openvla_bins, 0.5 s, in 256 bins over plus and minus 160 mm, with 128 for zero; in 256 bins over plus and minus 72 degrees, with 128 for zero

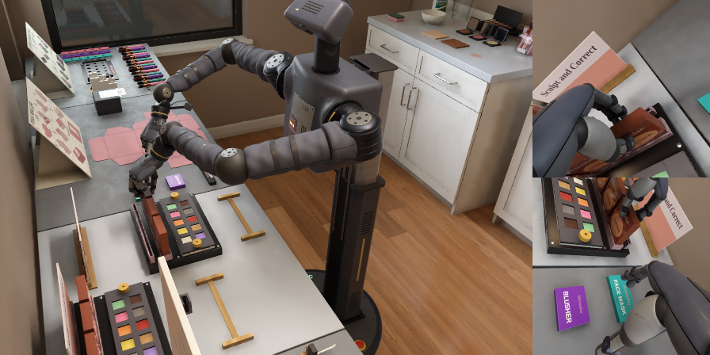R -377 -74 1717, -1 82 57, -28 54 -79, 96, tips 16 -11 123, 22 105 125, 6 100 126, -10 40 66, -21 39 60. L -381 45 1526, 0 83 55, 91 -22 34, 18, tips 15 -29 125, 24 -62 125, 7 -62 126, -10 -43 56, -22 -41 51. Base. Camera 1019, 1 -83 -56

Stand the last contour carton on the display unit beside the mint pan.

128 128 128 128 128 128 214 128 136 129 129 118 129 128 121 127 128 128 128 128 128 128 128 128 128 128 128 128 10 128 135 130 129 125 129 128 124 129 128 128 128 128 128 128 128 128 128
